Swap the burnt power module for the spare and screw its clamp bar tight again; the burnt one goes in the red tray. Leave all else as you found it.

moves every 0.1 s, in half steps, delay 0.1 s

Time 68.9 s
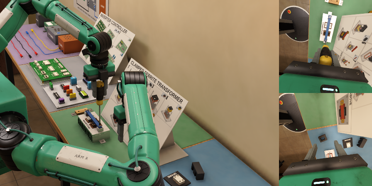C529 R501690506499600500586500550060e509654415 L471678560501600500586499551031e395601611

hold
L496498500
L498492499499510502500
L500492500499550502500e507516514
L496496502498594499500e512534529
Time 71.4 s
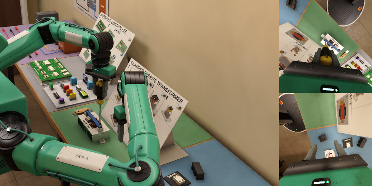C529 R502690506499600500586500550060e509654415 L471678561500600500413500549031e409640627

L499502502500574500500e498492499
L497506501500522500500e494480498
L497504501500456500500
L497502501500406500500e492476497
L497502501500380500500
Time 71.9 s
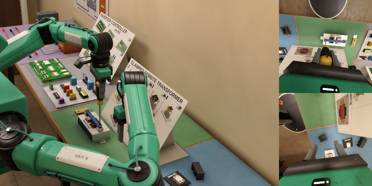C529 R501690506499600500586500550060e509654415 L471678561500600500451500587031e408639627

L496502500500376500500e492470495
L499502497502376501500
L499502502499376502500e494468491
L499502502499376502500
L498502499500374500500
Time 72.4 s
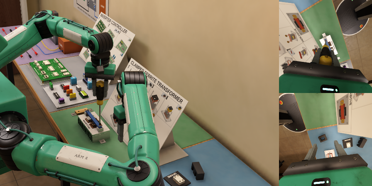C529 R502690506499600500586500550060e509654415 L471678561500600500400500498031e406631626

L499502497502374501500
L496502500500376500500
L497502501500376500500
L497502501500376500500e489466488
L497502498500376500500
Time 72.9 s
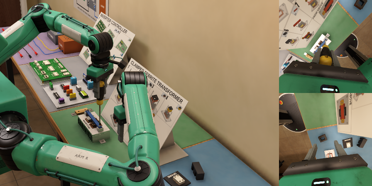C529 R502690506499600500586500550060e509654415 L471678561500600500457500410031e403624624

L496502500500376500500e486460481
L496502500500376500500
L496502500500376500500e488460478
L496502500500376500500e488456474
L496502500500376500500
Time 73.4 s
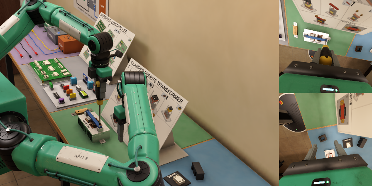C529 R502690506499600500586500550060e509654415 L471678561500600500562500421031e400613619

L496502500500378500500e488456466
L494502498500378500500
L494502498500376500500e488454456
L497502501499384502500
L497502501499426502500
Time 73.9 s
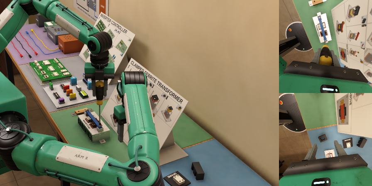C529 R502690506499600500586501550060e509654415 L471678561501600500598499520031e395601611

L496502500500470500500
hold
hold
L496498500
L498492496502510501500
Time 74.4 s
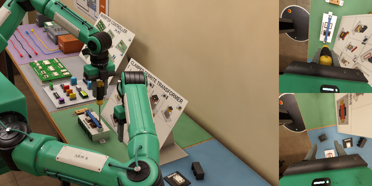C529 R502690506499600500586500550060e509654415 L471678561501600500586499551031e394597607

L498492496502550501500e510516514
L497496501500596500500e516536531
L497498505498618499500
L498498503500622500500e519552541
L500498500500624500500
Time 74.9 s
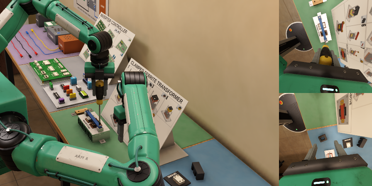C529 R502690506499600500586500550060e509654415 L471677561501600500600499498031e396603613

L500498500500624500500e519548529
L498500499500622500500
L498498499500622500500e517544522
L498498499500624500500
L499498502498624499500e516544520
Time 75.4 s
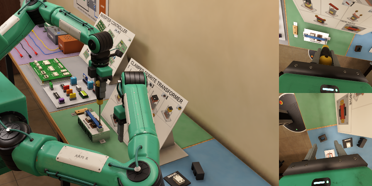C529 R502690506499600500586500550060e509654415 L471678561500600500544500410031e400615620

L499500502498624499500
L497498498501624498500e515540514
L495498497501622498500
L497498498500624500500e513536509
L497498501500624500500
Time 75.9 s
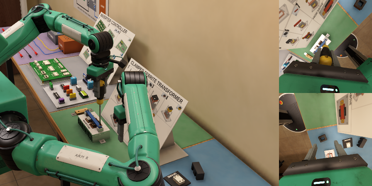C529 R502690506499600500586500550060e509654415 L471677561500600500439500421031e404626625

L494498501499624497500e512536508
L494498501499622497500
L500498500500622500500e512532503
L498498499500624500500
L497498498501624498500e513532501
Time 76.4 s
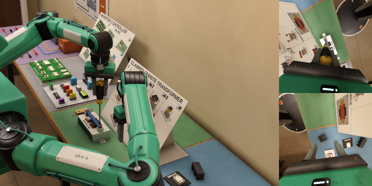C529 R501690506499600500586500550060e509654415 L471677561500600500402500518031e407635627

L494498501499624497500
L495500504498616499500e508526503
L497504501500574500500
L499506502500520500500
L497504501500456500500
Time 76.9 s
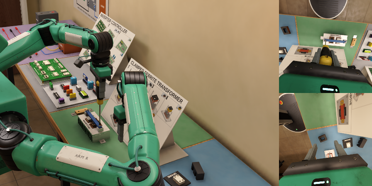C529 R502690506499600500586500550060e509654415 L471678561500600500460500592031e409642627

L497504501500406500500
L496502500500382500500e492474497
L496502500500376500500
L499502497502374501500e492468495
L501502498501374503500
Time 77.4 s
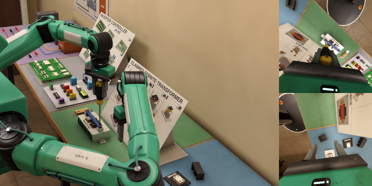C529 R501690506499600500586500550060e509654415 L471678561501600500409501541031e407637627

L500502500499374502500e493470493
L498502499500376500500
L497502501500376500500e487466494
L497502501500376500500
L496502502498376499500e487466491
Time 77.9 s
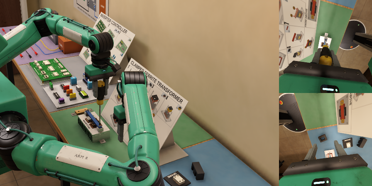C529 R501690506499600500586500550060e509654415 L471678561500600500423500437031e405628625

L497502501500376500500
L496502500500376500500e488462485
L496502500500374500500
L496502500500374500500e486458481
L496502500500376500500
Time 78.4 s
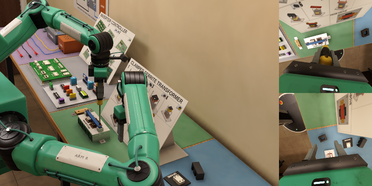C529 R502690506499600500586500550060e509654415 L471678561500600500522500402031e401619622

L496502500500376500500e488456474
L496502500500376500500
L497502498500376500500e487456468
L494502498500376500500
L497502501499376502500e488452459
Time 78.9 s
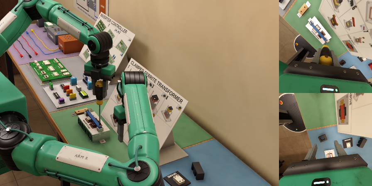C529 R501690506499600500586500550060e509654415 L471678561501600500597499476031e398607616

L497502501499384502500
L494502498500426500500
L496502500500472500500
hold
L497502501499500502500
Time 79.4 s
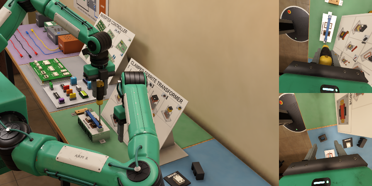C529 R501690505499600500586500550060e509654415 L471678560501600500586499550031e395598608

hold
hold
L497498501
L496492500500510500500
L496492500500550500500
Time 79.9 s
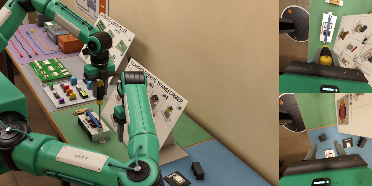C529 R502690506499600500586500550060e509654415 L471678561501600500586500551031e395598608

L498494499500594500500e514536530
L499498502500618500500
L500498500500622500500e520550536
L498498499500624500500
L498498503498624499500e518548528
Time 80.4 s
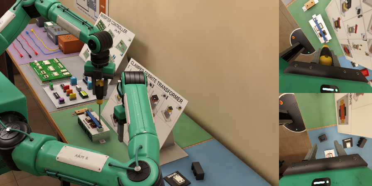C529 R502690506499600500586500550060e509654415 L471677561500600500597500476031e398607615

L498500503498622499500
L497498498501622498500e518544521
L497498498501624498500
L498498499500624500500e516542515
L499500502500622500500
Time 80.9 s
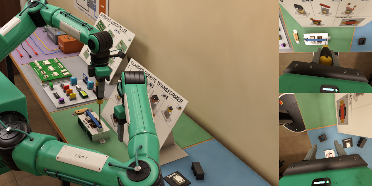C529 R502690506499600500586500550060e509654415 L471677561501600500522500403031e402619622

L498498499500622500500e514538511
L497498501498624499500
L497498501498624499500e515538510
L497500498501624498500
L497498498501624498500e514532504
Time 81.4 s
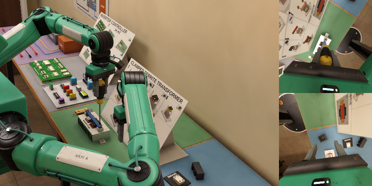C529 R502690506499600500586500550060e509654415 L471677561500600499423499436031e405629626

L495500497501624498500
L496498502498622499500e510536506
L496498502498622499500
L498498503498622499500e510532504
L497500498501624498500
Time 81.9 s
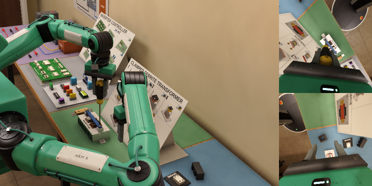C529 R502690506499600500586500550060e509654415 L471677561500600500408500539031e408638627

L497498498501616498500e509526501
L497502501500574500500
L497506501500522500500
L497506501500456500500
L497504501500406500500e493480500
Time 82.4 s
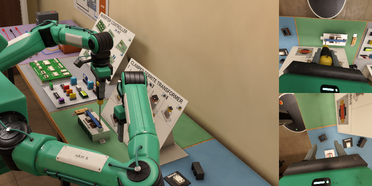C529 R502690506499600500586500550060e509654415 L471678561500600500460500592031e410643627

L498502499500380500500
L496502500500376500500e489470498
L497502498500376500500
L500502500499374502500
L500502500499374502500e493470493
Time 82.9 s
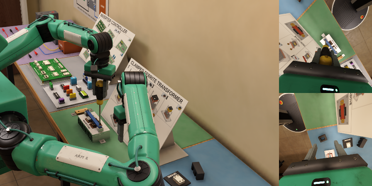C529 R502690506499600500586500550060e509654415 L471678561501600500405501530031e407636627

L498502499500376500500
L497502501500376500500e487466494
L498502499500376500500
L494502501498374499500e488466492
L497502501500376500500
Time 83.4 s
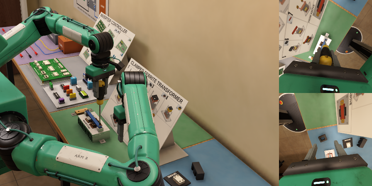C529 R501690506499600500586500550060e509654415 L471678561500600500438500421031e405628625

L494502501498376499500e486464489
L497502498500376500500
L496502500500374500500e487460482
L497502501499374502500
L496502502497376501500e488458478
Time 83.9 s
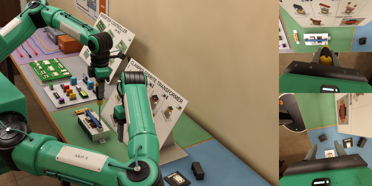C529 R501690506499600500586500550060e509654415 L471678561500600500543500410031e401617621

L496502500500378500500
L494502498500376500500e487456468
L498502496502376501500
L496502500499376502500e489456462
L494502498500384500500
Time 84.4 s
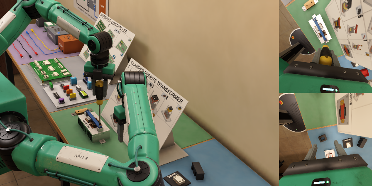C529 R501690506499600500586500550060e509654415 L471678561501600500600499498031e397606615

L496502500500424500500
hold
hold
hold
L496498500
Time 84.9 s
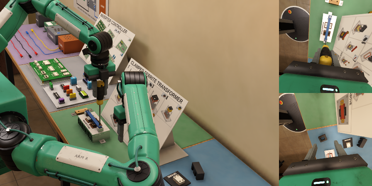C529 R502690506499600500586500550060e509654415 L471678560500600500586500551031e395600609

L496492500500508500500
L496492500500550500500e506518516
L496494500500594500500e514536530
L498498503498618499500
L499500502500622500500e520550536
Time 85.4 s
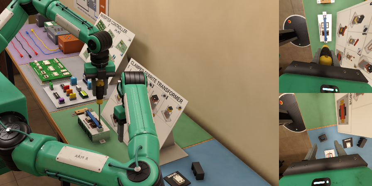C529 R502690506499600500586500550060e509654415 L471677560500600500598500519031e396603612

L499500502500622500500
L499498497500624500500e518546524
L498498499500624500500
L500498500500622500500e516544520
L498498503498622499500
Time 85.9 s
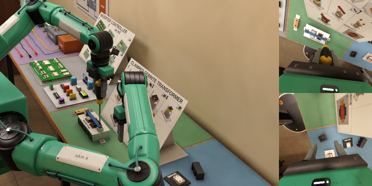C529 R502690506499600500586500550060e509654415 L471677561500600500562500421031e400615620

L499498502498624499500e515542517
L497498498501624498500
L497498498501624498500e516536508
L498498499500622500500
L499498502498622499500
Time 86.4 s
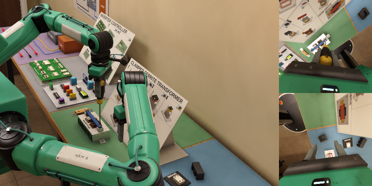C529 R502690506499600500586500550060e509654415 L471677561500600500458500409031e404626625

L497500501498624499500e515538507
L494500498501624498500
L495498497501624498500e512530503
L496498500499622497500
L498498503498622499500e510532504
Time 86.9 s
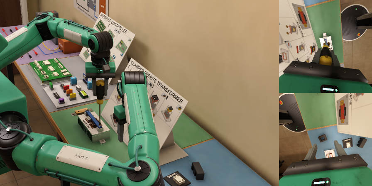C529 R502690506499600500586500550060e509654415 L471677561500600500400500497031e407635626

L497498501500624500500
L496498500501624498500e513528499
L494500501499616497500e503512502
L496504502498574499500e496494502
L497506501500522500500e493482500
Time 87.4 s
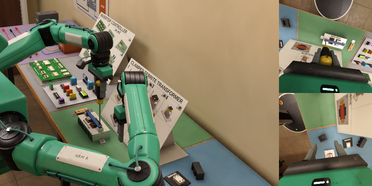C529 R502690506499600500586500550060e509654415 L471677561500600500450500587031e409642627

L497504501500456500500
L496502500500406500500e493476496
L496502500500380500500
L501502498501374503500e494468491
L501502498501374503500
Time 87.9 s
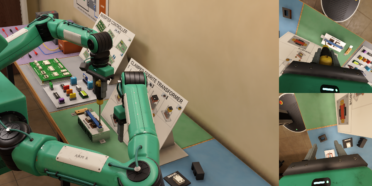C529 R502690506499600500586500550060e509654415 L471678561501600500420501560031e407636627

L499502502499376502500e492466490
L497502501500376500500
L497502501500374500500
L496502500500376500500
L496502500500376500500
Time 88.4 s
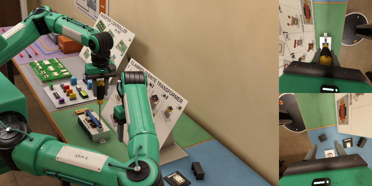C529 R501690506499600500586500550060e509654415 L471678561500600500411500455031e404627625

L497502498500376500500
L497502498500376500500
L497502498500376500500e490462482
L499502502499376502500
L499502502499374502500e488458478
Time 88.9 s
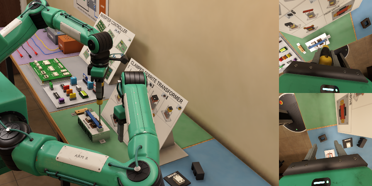C529 R502690506499600500586500550060e509654415 L471678561501600500500500400031e402619622

L496502500500376500500
L494502498501376498500e487454473
L496502500500376500500
L496502500500376500500e488456464
L496502500500376500500
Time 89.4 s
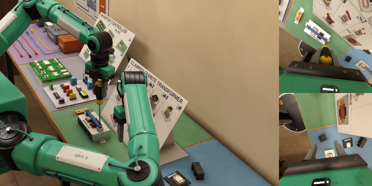C529 R501690506499600500586500550060e509654415 L471678561501600500589499455031e398607616

L497502498502376501500e489452455
L497502501499384502500
L496502500500426500500
L496502500500470500500
hold
